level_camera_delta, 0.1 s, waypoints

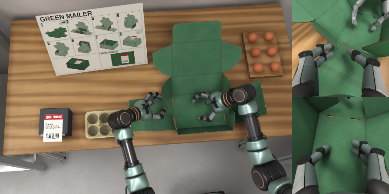R 228 1299 336, -61 79 -5, -21 -10 97, 55, tips 0 -37 145, 12 35 146, -12 36 146. L 65 1276 353, 70 57 43, 48 6 -87, 34, tips 0 24 144, 12 -28 146, -12 -24 146. Base. Camera 1322, 0 96 29, 100 0 0

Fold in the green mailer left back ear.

R500512500501501500503t500498501i500500500m500499500 L504500500500503500481t500490498i500514498m500508498 B500500500
